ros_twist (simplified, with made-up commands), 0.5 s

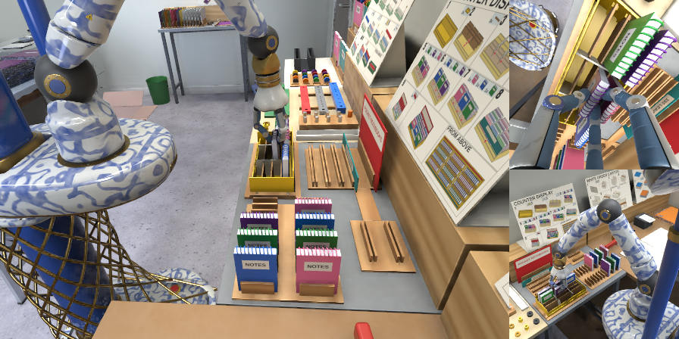R 482 157 98, 9 -1 -100, 100 -3 9, 20, tips 0 -15 148, 16 11 147, -16 11 148. Base. Camera 498 -624 507, -9 83 -55, 100 6 -6

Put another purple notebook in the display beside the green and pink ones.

twist: {linear: {x: 0.001, y: 0.001, z: 0.014}, angular: {x: 0.00, y: 0.00, z: 0.00}}
gripper: {position: 0.027}
thumb: {thumb_x: 0.000, thumb_y: -0.011, thumb_z: 0.001}
index: {index_x: 0.014, index_y: 0.015, index_z: 0.004}
middle: {middle_x: -0.014, middle_y: 0.015, middle_z: 0.004}
cmd_vel: {linear: {x: 0.000, y: 0.000}, angular: {z: 0.000}}
